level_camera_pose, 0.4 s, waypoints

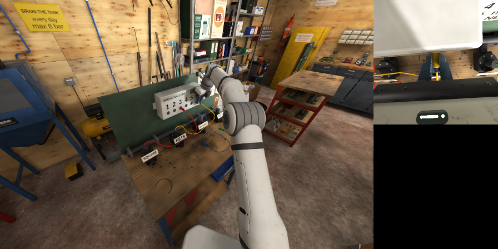R 77 379 739, -26 91 31, 76 0 64, 13. Base. Head 18 38. Camera 1482, 0 61 79, 100 0 0
R519595435474591531576500564013 B500500500 E500500

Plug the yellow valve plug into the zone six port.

R520595435474591531577500564032
